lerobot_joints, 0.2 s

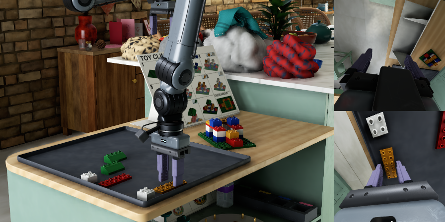R joints -23 62 -75 78 10 -13 82, -67 -474 30, 0 0 -100, 2 100 0, 40. L joints 23 -6 -13 82 1 -106 13, 546 118 326, 0 0 -100, 0 -100 0, 94. Torso joints 682. Base. Camera -1076 -1389 540, 72 66 -24, 68 -74 0
{"right_j1.pos": -23.3, "right_j2.pos": 62.3, "right_j3.pos": -75.0, "right_j4.pos": 77.8, "right_j5.pos": 10.3, "right_j6.pos": -13.2, "right_j7.pos": 81.8, "right_grip.pos": 42, "left_j1.pos": 23.2, "left_j2.pos": -5.5, "left_j3.pos": -13.5, "left_j4.pos": 81.7, "left_j5.pos": 1.1, "left_j6.pos": -105.5, "left_j7.pos": 13.5, "left_grip.pos": 100, "t1.pos": 682.4, "forward.pos": 0.0, "left.pos": 0.0, "turn_left.pos": 0.0}

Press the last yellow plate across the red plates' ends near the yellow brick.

{"right_j1.pos": -22.8, "right_j2.pos": 60.3, "right_j3.pos": -74.8, "right_j4.pos": 74.7, "right_j5.pos": 9.7, "right_j6.pos": -12.1, "right_j7.pos": 81.6, "right_grip.pos": 42, "left_j1.pos": 23.2, "left_j2.pos": -5.6, "left_j3.pos": -13.5, "left_j4.pos": 81.7, "left_j5.pos": 1.1, "left_j6.pos": -105.5, "left_j7.pos": 13.5, "left_grip.pos": 100, "t1.pos": 682.5, "forward.pos": 0.0, "left.pos": -0.1, "turn_left.pos": 0.0}
